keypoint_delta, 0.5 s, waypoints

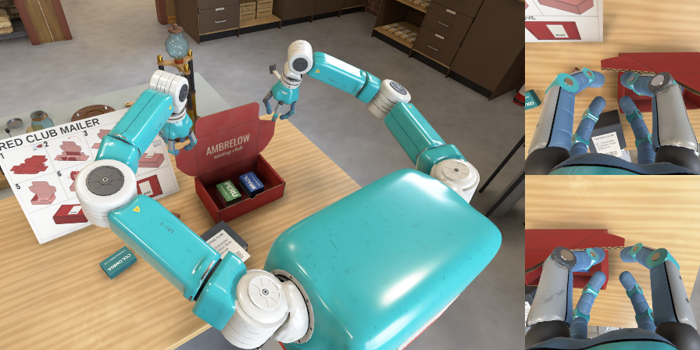R 92 621 889, -20 97 12, 95 23 -23, 27, tips 0 -20 123, 20 0 123, 0 20 123, -20 0 123. L -185 622 710, -3 97 22, 21 -21 95, 28, tips 0 21 123, 20 0 123, 0 -20 123, -20 0 123. Base. Camera 861, 5 71 70, 100 -8 0

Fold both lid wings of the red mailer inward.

R492506513495498503503501501t500500500i500500500m500500500r500500500 L492506513501499505499501496t500500500i500500500m500500500r500500500
